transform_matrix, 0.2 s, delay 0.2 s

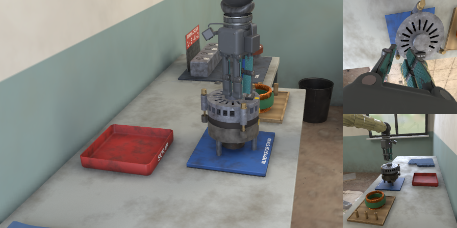R 743 -61 970, 0 0 -100, -70 -72 0, 28. Camera 893 836 1318, 1 -91 -41, -100 2 -6
matrix: 0.716 -0.698 -0.001 0.743 -0.698 -0.716 -0.003 -0.061 0.001 0.003 -1.000 0.970; gripper: 0.028

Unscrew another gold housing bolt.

matrix: 0.215 -0.977 -0.002 0.732 -0.977 -0.215 -0.003 -0.048 0.002 0.003 -1.000 0.970
